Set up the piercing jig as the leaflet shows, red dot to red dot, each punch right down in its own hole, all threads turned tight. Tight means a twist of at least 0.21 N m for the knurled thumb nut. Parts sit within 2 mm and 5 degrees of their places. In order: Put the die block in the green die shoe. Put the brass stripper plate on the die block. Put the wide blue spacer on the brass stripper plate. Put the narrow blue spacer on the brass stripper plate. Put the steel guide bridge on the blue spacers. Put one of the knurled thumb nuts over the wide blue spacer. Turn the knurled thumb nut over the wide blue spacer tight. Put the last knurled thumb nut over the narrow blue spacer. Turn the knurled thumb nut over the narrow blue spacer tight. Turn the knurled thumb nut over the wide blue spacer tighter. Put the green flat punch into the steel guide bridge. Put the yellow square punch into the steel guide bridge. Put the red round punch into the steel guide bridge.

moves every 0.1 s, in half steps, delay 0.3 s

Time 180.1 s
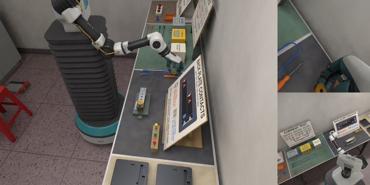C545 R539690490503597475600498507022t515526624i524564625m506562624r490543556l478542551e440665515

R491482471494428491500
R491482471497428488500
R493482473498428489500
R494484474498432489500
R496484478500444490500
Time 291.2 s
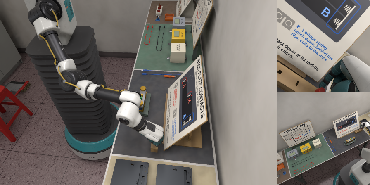C545 R504696376500600500599500484003t515533624i516557625m507544571r490540563l479539556e415644425

R498456503
R498470503m500500497r500501498l500501498
hold
hold
R499496502m500500498r499501499l500501499
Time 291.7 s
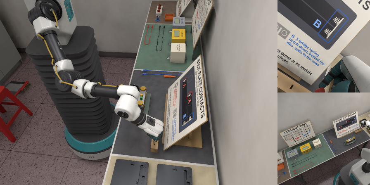C545 R504686376500600500599500484003t515533624i516557626m507544567r490540559l479540553e413642422

R500492503
R498470506498500499500
R495446511498500496500
R490434527496500492500
R486436551494500488500
R482454578490500483500
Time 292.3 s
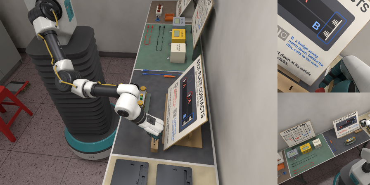C545 R504683377501600500599499484003t515533624i516557626m507544564r490541558l478541552e411641420

R478472597486500478500
R478486612487498476500
R479490617491498479500
R480494618495500487500
R481498617
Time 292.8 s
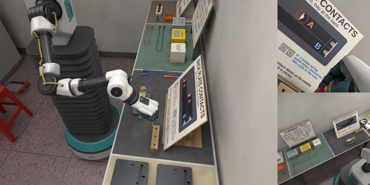C545 R501671394515598490597483485003t515533624i516557626m507544564r490541558l478541552e389641415

R483500615504500505500
R484502613508498513500
R487504613514498522500
R488506611515500528500
R490514598515500528500
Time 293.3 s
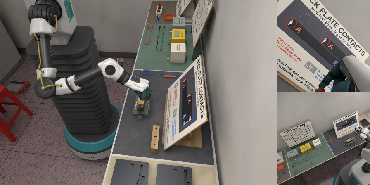C545 R496671424521597488596477485003t515533624i516557626m507544564r490541558l478541552e388659431

R490522581514498522500
R493532551508498516500
R496536524
R498524506
R499508502
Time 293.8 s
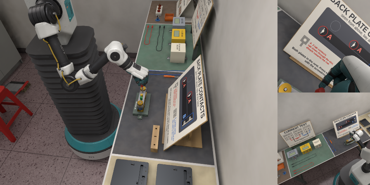C545 R492675449501600501599499484003t515533624i516557626m507544564r490541558l478541552e401671459

hold
hold
hold
hold
R500498503
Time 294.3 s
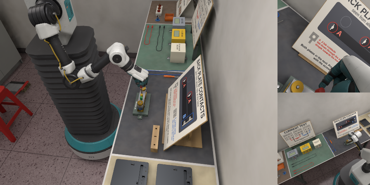C545 R492680450499600501599501485003t515533624i516557626m507544564r490541558l478541552e400672461

hold
R500498503
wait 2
R500498503
R503500502
R502502501
R500504503
R499506502
R499506502
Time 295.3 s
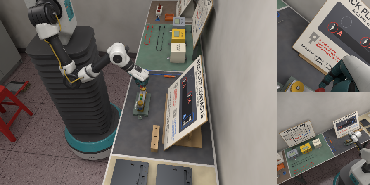C545 R493680450499600501599501485003t515533624i516557626m507544564r490541558l478541552e401672461

hold
hold
hold
R498506503
R498516503
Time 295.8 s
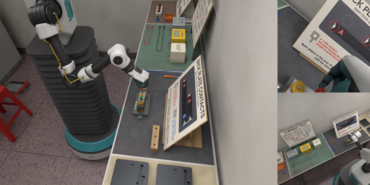C545 R493682450499600501599501485003t515533624i516557626m507544564r490541558l478541552e400672461

R498524503500502500500
R500524503
R500524503
R499522502
R499518502
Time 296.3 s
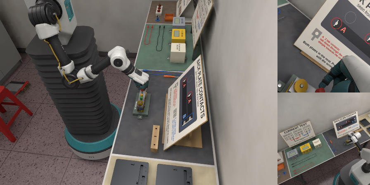C545 R492687450499600501599501484003t515533624i516557626m507544564r490541558l478541552e398673463

R499514502
R500512503
R500512503
R499506502
hold
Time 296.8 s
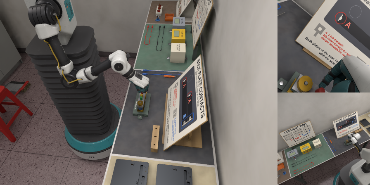C545 R492692450499600501599501484003t515533624i516557626m507544564r490541558l478541552e396674464

R499500502
hold
Rt501506498i501495498r500501500
Rt500502500i500498500
Rt500499500i500501500r500499500
Rt500497500i500503500r500499500
Rt500495500i499505500
Rt500491500i499512499m500499505r500500502l500499503
Rt500495500m500500504r500499506
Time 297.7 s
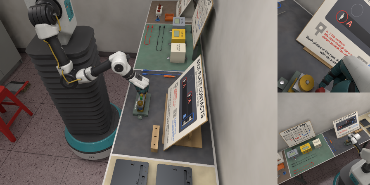C545 R492694450499600501599501484006t515531624i516559626m507544564r490541558l478541552e395674464

Rt500498500i500506500m500500503
Rm499500502r500500504l501498503
Ri500499500m499500502r500500502l501498503
Rr500500502l501499503
Ri500499500m500500502r500500502
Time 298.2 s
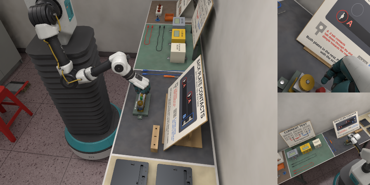C545 R492694450499600501599501484017t515525624i515570626m507544568r490540563l478540555e395674464

Rm500500502
Rm500500502l500501501
Rm500500502
R500494503t500494500i500505500m500500502
R500472503t500482500i500517500m500500502l500500501
R498448503t500472500i500528500m500500502
R487424505t500469499i500530498
R474412509i500520497
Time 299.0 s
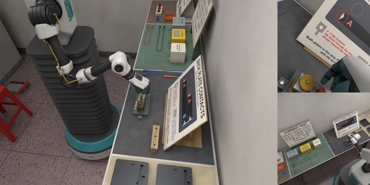C545 R492693450499600501599501484021t515522625i515572626m506543573r490540566l479539559e396674464

R459412513t500489498
R447420516
R449440518i500501500
R461458514
R479478509
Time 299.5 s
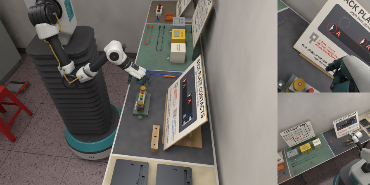C545 R486673452500600501599500484071t515488623i515605624m506543574r490540566l478539560e398672460

R492492504
hold
hold
hold
hold
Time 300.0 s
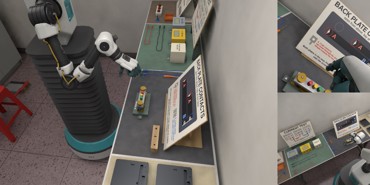C545 R479666454500600501599500484072t515488623i515606624m506543574r490540566l478539560e398672459

hold
hold
hold
hold
hold
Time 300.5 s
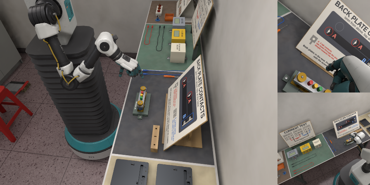C545 R479666454499600501599501484072t515488623i515606624m506543574r490540566l478539560e398672459

hold
hold
hold
hold
hold
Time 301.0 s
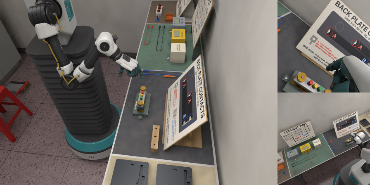C545 R479666454499600501599501484072t515488623i515606624m506543574r490540566l478539560e398672459

done
